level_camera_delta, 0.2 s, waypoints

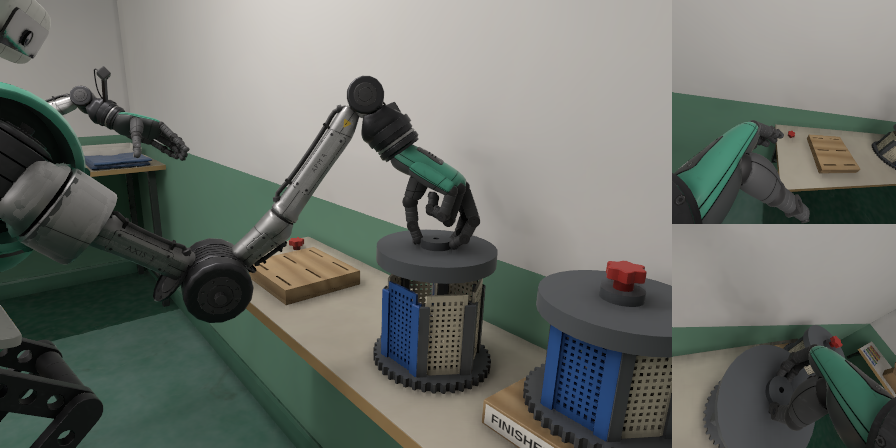R 145 214 670, 0 100 0, 96 0 -27, 36, tips 15 20 124, 24 70 125, 6 72 125, -10 42 56, -22 42 51. L -413 151 1148, 52 64 -56, -71 -2 -70, 96, tips 15 12 123, 21 -106 124, 4 -106 125, -13 -107 122, -28 -104 102. Base. Camera 413, 0 28 96, 100 1 0

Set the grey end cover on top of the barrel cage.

R501499498500500500485t501519496i499490498m499490497r500499501l500500500 L500500500t500500500i500500500m500500500r500500500l500500500 B500500500
